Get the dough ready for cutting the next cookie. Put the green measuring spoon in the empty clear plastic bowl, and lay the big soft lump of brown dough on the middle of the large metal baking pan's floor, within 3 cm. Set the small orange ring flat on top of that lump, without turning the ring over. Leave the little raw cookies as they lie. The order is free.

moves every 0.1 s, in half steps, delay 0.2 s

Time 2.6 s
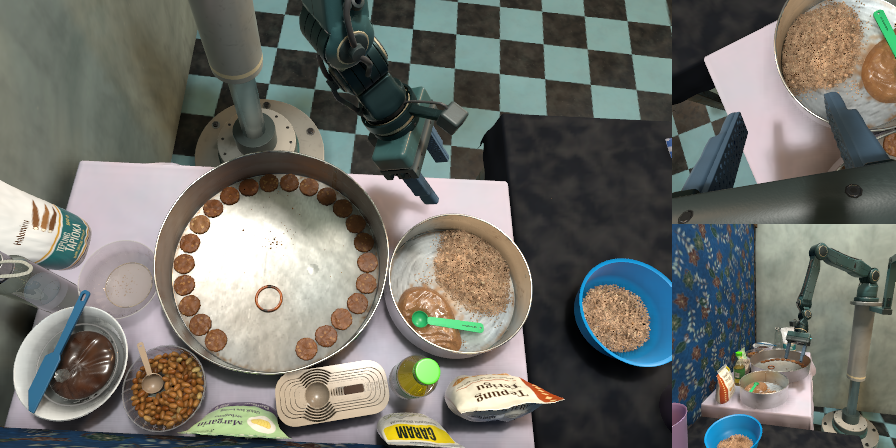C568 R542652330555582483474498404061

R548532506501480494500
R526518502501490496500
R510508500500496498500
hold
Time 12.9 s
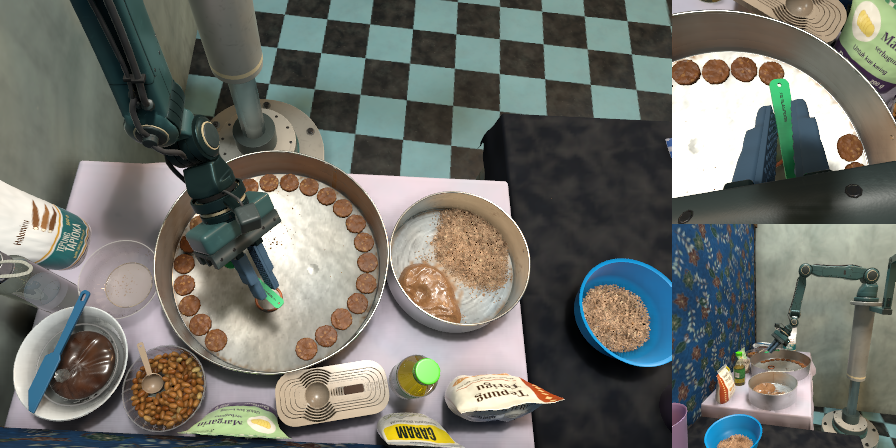C568 R476663291533571438435470431013

R377502498491524490500
R379500498489524490500
R379500498490522488500
R387502499490520488500
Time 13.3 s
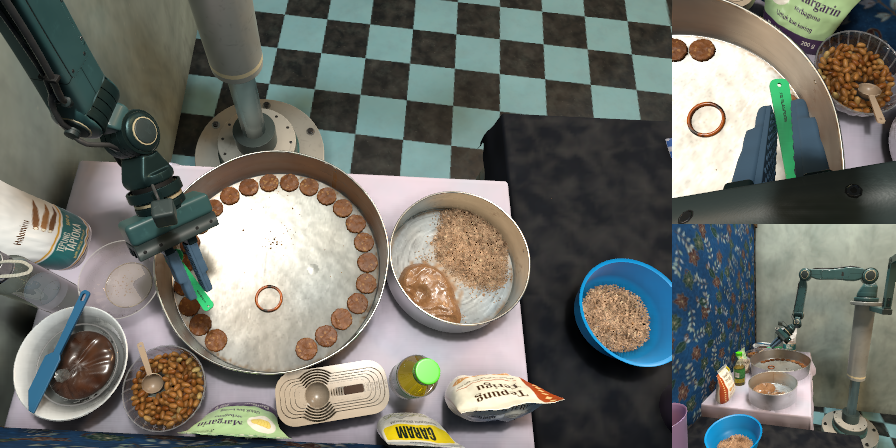C568 R452663290527565429422471444013

R401502500489518490500
R425502502493514493500
R451500500495510495500
R476500500
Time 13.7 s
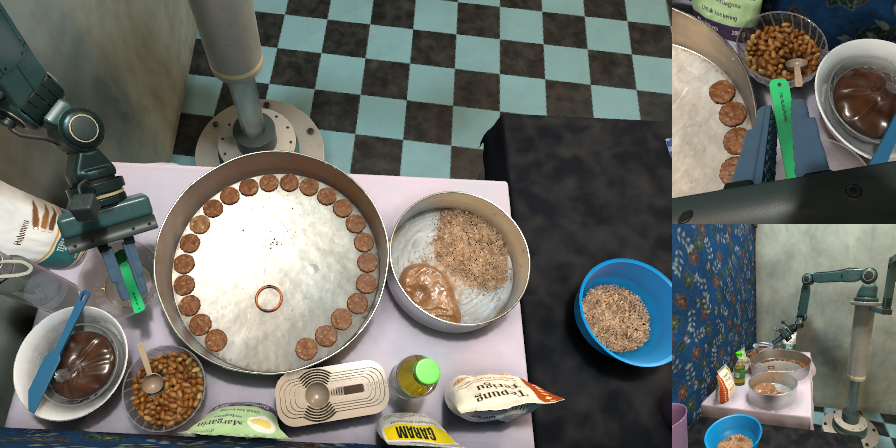C568 R431663290521559422413474457013

hold
hold
hold
R500510500
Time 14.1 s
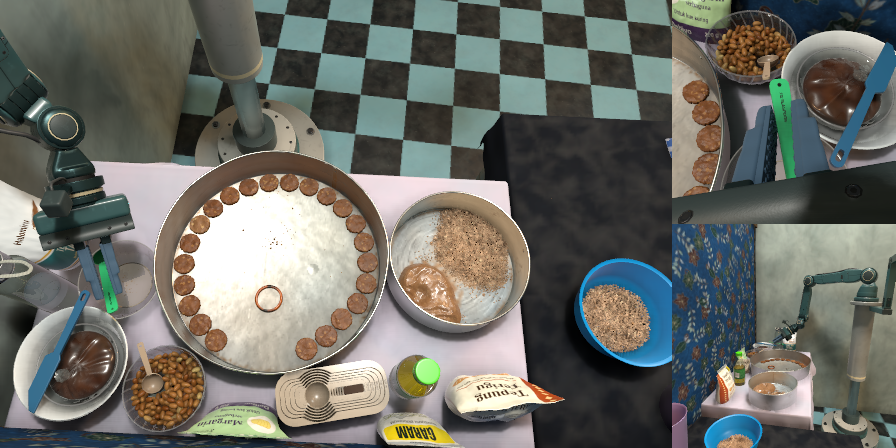C568 R424663290519556420411475461013

R500522502
R499544506500502500500
R498560510
R499566508500502500500
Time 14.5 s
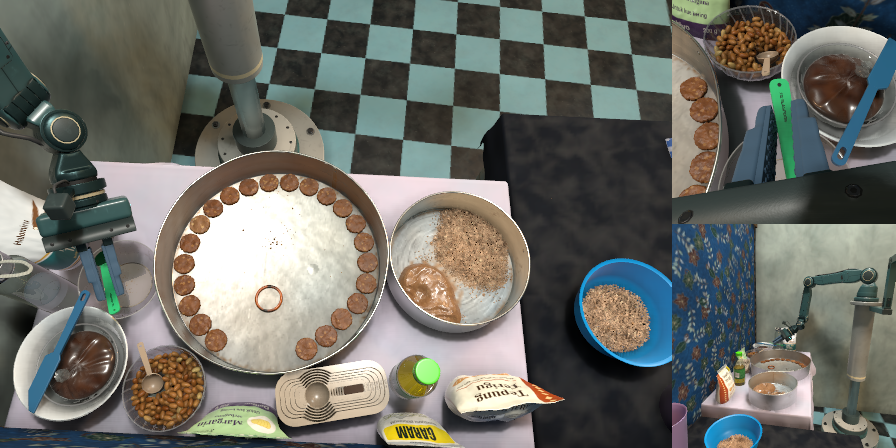C568 R424666290519556420411475461013

R499560506500502500500
R500546502
R500532502500500500515
R500516500500500500500
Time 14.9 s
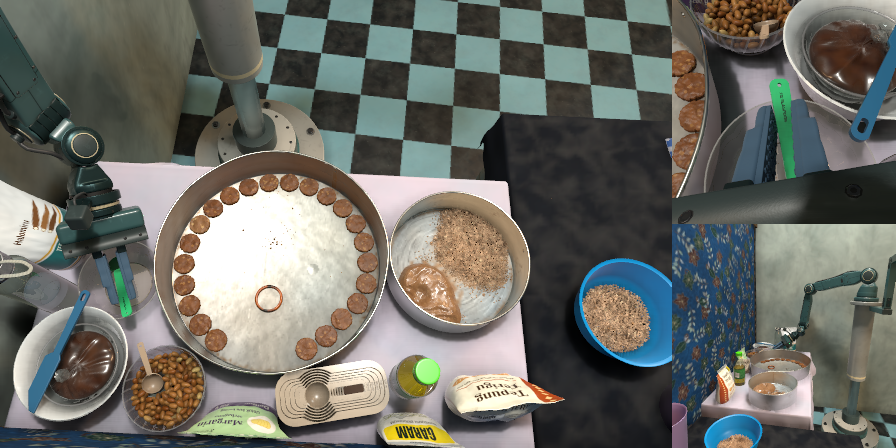C568 R424678291518556419411475463013

hold
hold
hold
hold
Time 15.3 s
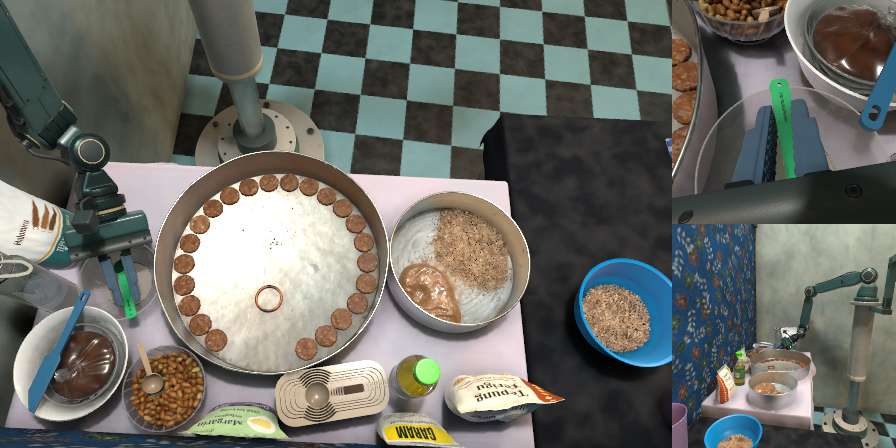C568 R424681291518556419410475463019

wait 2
R500486500
R500470500
R498442500
R502422500499498504503
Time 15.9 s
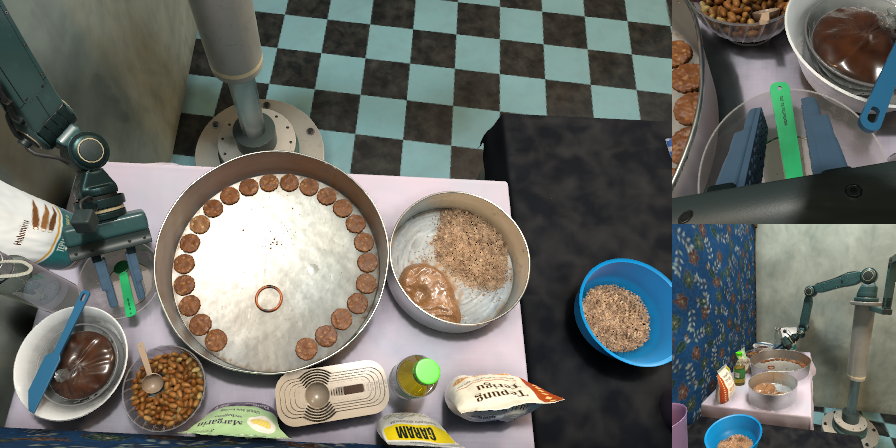C568 R424679291518556419410475463028

R518416501496486522500
R538426502495472542508
R559454502491458563500
R569476501489450577505
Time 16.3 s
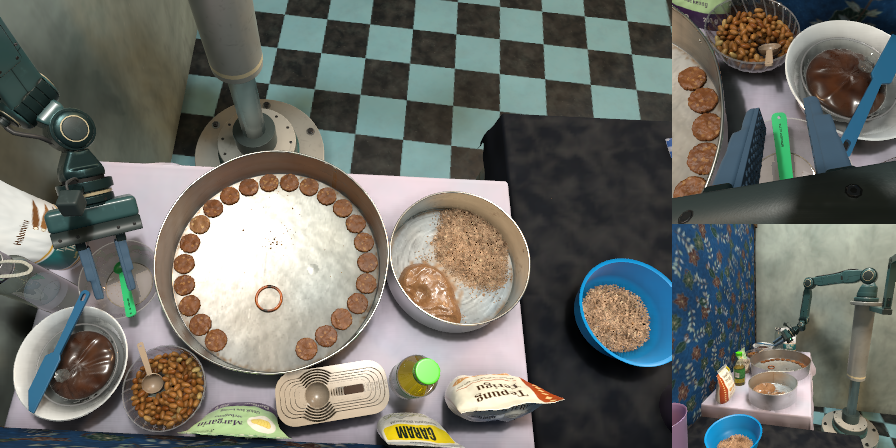C568 R426665292518557419415467459036

R577494503488444585500
R576496505490444585505
R576498505492442586500
R574498504492442586505
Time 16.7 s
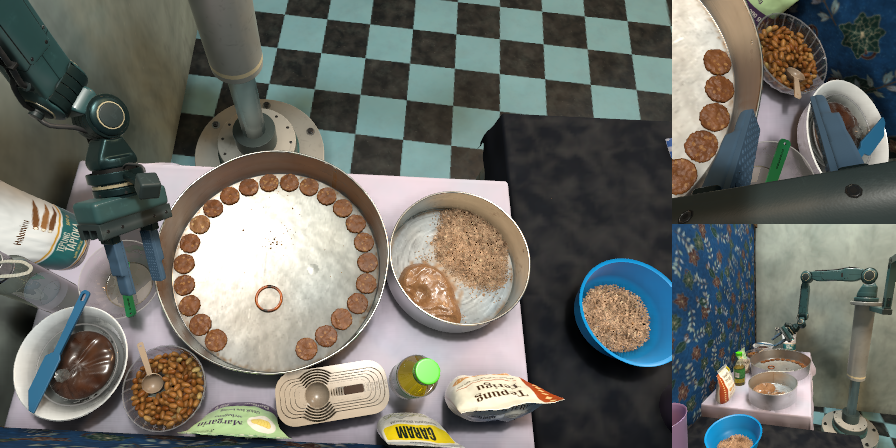C568 R439660292515559420459430441046

R574500504492442586500
R575500502492442584505
R575500502494440584500
R574498504496440584505
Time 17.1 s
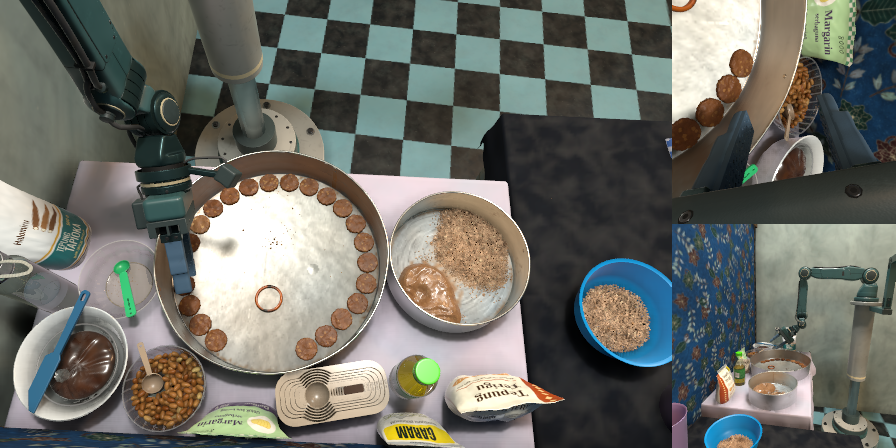C568 R453660293511561421526422443056

R574498504496440584500
R574498504496440583505
R575500502498440583500
R577498503498440583505
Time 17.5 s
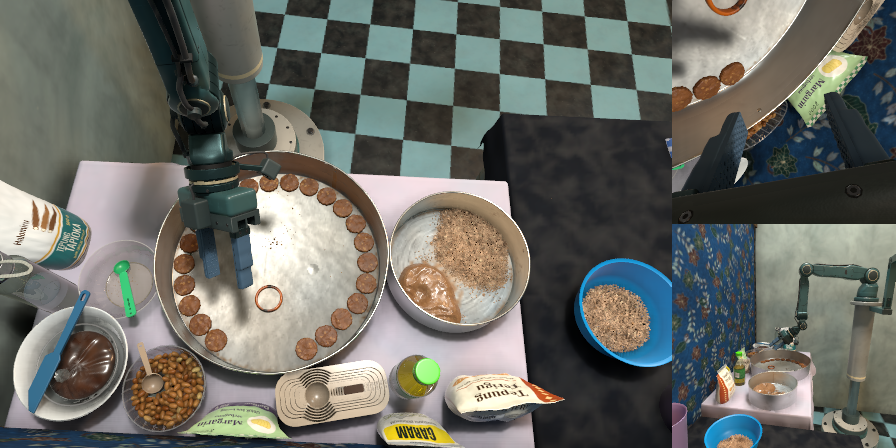C568 R467660294508563423582452469066

R574498504501440581500
R574498504501438581505
R574498504501436581500
R574500504503436582505
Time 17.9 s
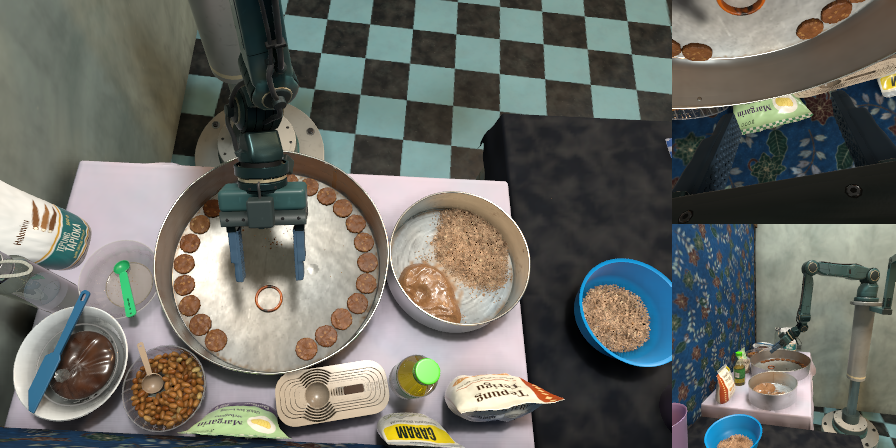C568 R482660295504565424600504508076

R576500505503436582500
R576500505505436582505
R574500504505436580500
R574498504507436580505
